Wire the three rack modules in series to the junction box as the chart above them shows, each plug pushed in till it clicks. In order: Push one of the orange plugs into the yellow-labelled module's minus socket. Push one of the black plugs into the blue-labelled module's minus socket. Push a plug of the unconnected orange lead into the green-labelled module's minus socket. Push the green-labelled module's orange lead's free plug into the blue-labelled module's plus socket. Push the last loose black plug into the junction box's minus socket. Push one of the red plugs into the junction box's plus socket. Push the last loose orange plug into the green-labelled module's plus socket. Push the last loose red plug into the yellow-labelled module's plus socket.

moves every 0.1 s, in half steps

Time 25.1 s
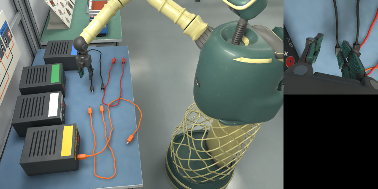C546 R415760545500600499598499478049e497645612

R493498505
hold
R501500501500500500500
hold
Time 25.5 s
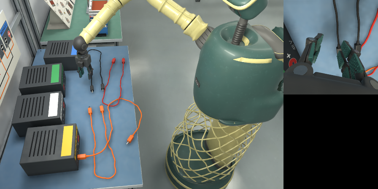C546 R415760546500600500597500474049e497645611

R501500499
R505500491500494500500
R508500485500486500500
R513498479500478500500
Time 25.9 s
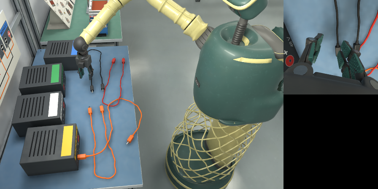C546 R415760544500600500598500479049e497645611

R515498474500472500500
R517500472500470500500e496506499
R517500472500472500500e496508499
R515500474500472500500e497504497
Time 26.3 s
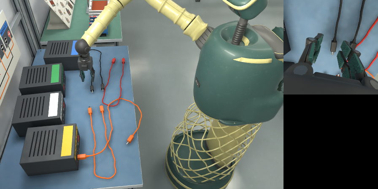C546 R419760538500600500600500500049e497646610

R515498474500472500500e495502493
R513500477500476500500e497502497
R510500482500484500500
R505500491500492500500
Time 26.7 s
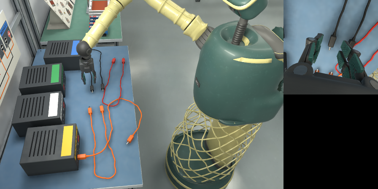C546 R422760533500600500598500519049e496646609

hold
hold
R507540504500500500491
R513580509500500500487e485534502
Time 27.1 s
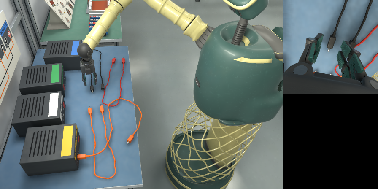C546 R423766534500600500598500519044e495647609

R509578508
R502550504
R501528499
R503516497
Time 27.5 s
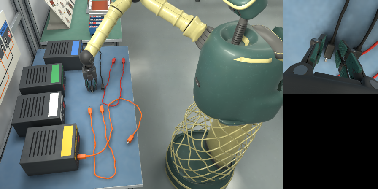C546 R423776535500600500598500519036e492653608

R501508499
R500504500
hold
R500500500500500500464
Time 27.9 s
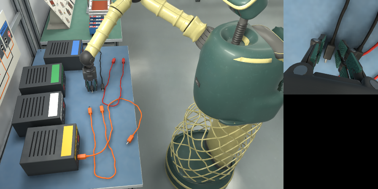C546 R423777535500600500598500519036e492653608

hold
hold
R501500499
R501490499
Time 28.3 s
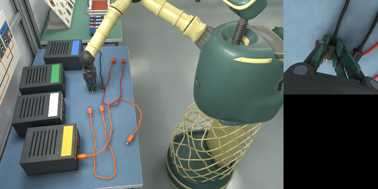C546 R423777535500600500598500519020e492653608

R501474499
R500448500e515480510
R500418500e524470518
R500424500
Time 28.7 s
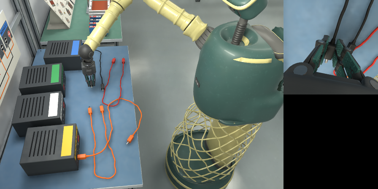C546 R423766535500600500598500519020e495648610

R501462499
hold
R499502499
hold
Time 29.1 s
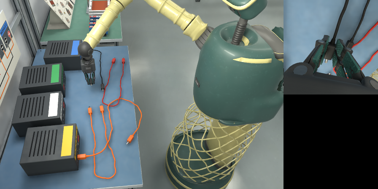C546 R423762535500600500598500519020e496646611

hold
hold
R500494508500508500500
R501486520500516500500
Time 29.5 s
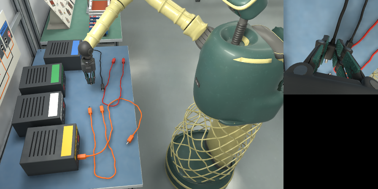C546 R423762536500600500599500517020e497646611

R502480534500524500500
R501478544500532500500
R500480548500536500500
R501484549500536500500e524492530
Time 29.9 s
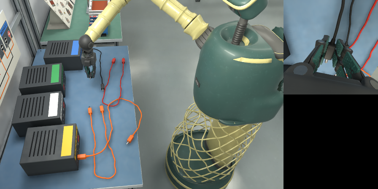C546 R423757546500600499600500491020e502642616

R503490551501536499500e522496530
R503492554501536499500
R502494552500536500500
R502496552500534500500
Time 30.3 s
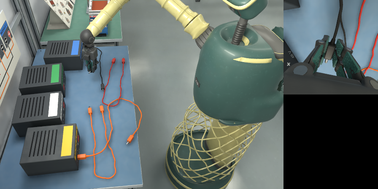C546 R424755558500600499593500464020e507641623

R502498552501534499500
R500500554503536500500e520498523
R500500551501536501500e521500524
R502500552500536500500
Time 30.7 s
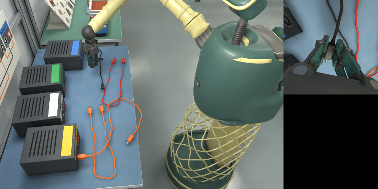C546 R424756569500600500580500440020e511641628

R502496552500536500500
R502498552501534499500
R502500552501534499500
R500502551500536500500e518502522
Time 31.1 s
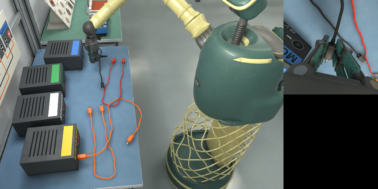C546 R424756581500600500561500421021e515640632

R502506552501536501500
R502508552501534501500
R500514548500536500500
R498520544500536500500
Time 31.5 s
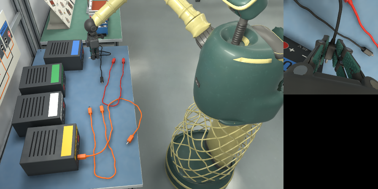C546 R424759592500600500537500407021e519640636

R492530536500536500500e495512503
R487536526501534499500e484516497
R485532514501528499500
R486522504501520501500
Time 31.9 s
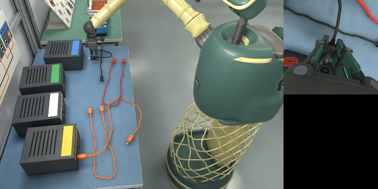C546 R422765597501600500516500401021e516643635

R493510499
R498502496
hold
hold
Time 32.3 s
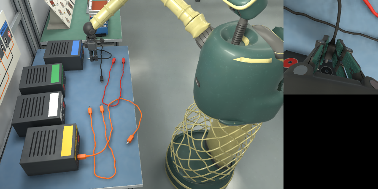C546 R420767597500600500512500401021e514643634

R501498499
hold
R501496499
R503496497
hold
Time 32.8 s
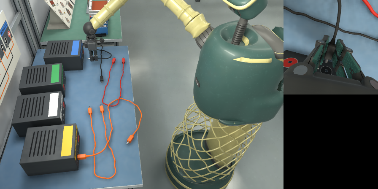C546 R421766597500600500512500401021e515643634

hold
R500498500
hold
R494500492499502499500
R477504477499504499500
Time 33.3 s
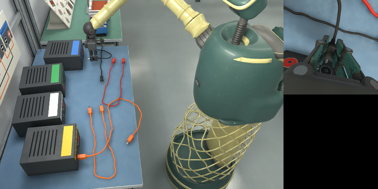C546 R420766597500600500512500401021e514643633

R472504475500504500500
R477502487
R486500498
R483496498
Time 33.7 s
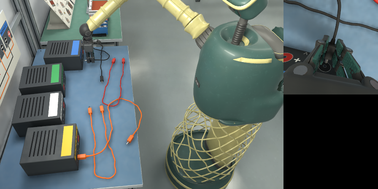C546 R415767594500600500510500400021e509645629

R481496494
R481500494
R483500498e491512498
R480498498
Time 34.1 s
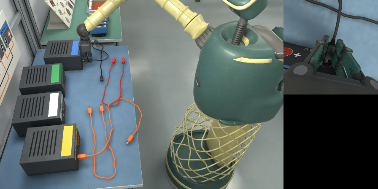C546 R411767593501600500510500400021e507646627

R477498496
R474498496
R480498496
hold
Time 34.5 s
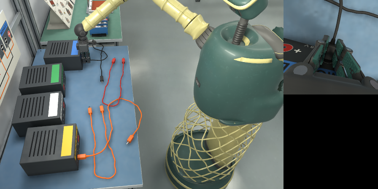C546 R408767593501600500510500400021e504648625

hold
R499498499
R504498498
R507498498
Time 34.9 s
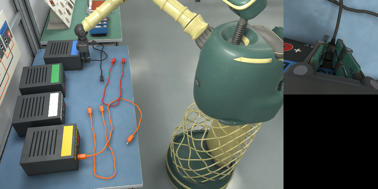C546 R407767593501600500510500400020e505647625

hold
hold
R506498500500500500522
hold
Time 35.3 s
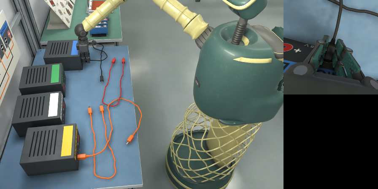C546 R408768593500600500509500400025e505647625

hold
hold
hold
hold
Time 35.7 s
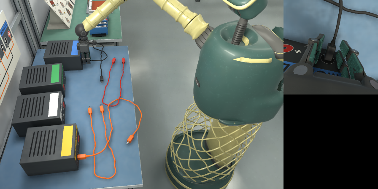C546 R408768593500600500509500400043e506647626

R500498497
hold
hold
R501498499
R501494499
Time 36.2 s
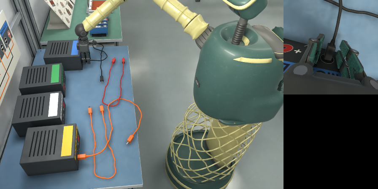C546 R408767593500600500509500400043e505647626

R506476500
R512456495
R524444476500504500500e526468507
R533446451500510500506
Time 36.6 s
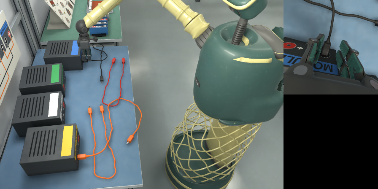C546 R412758589500600500507500400043e509642627

R528468426500522500500
R520488408499532499500
R515498401500536497500e476468436
R514498403500538500500e476472436
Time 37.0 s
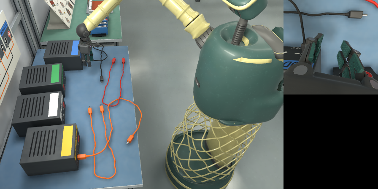C546 R416755570500600500483500401049e508633616

R515500401500538500500e478472432
R514498400499536499500
R514498397499536499500
R514500400499536499500e483476420
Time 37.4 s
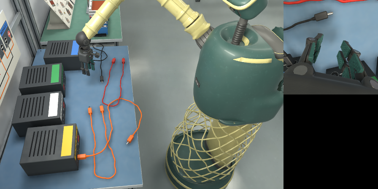C546 R419755548500600500456500410049e503627600

R514500400500536500500e484480422
R513498402499536501500
R514498403497538500500
R515500401499538499500
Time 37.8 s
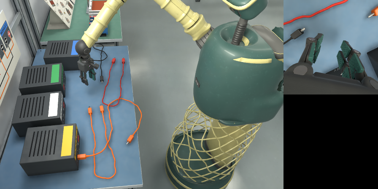C546 R421755529500600500435500424049e500622581

R515500401500536500500e492486413
R513500402500536500500e494490417
R514500403499536499500e496492414
R514502403499536499500e499494411
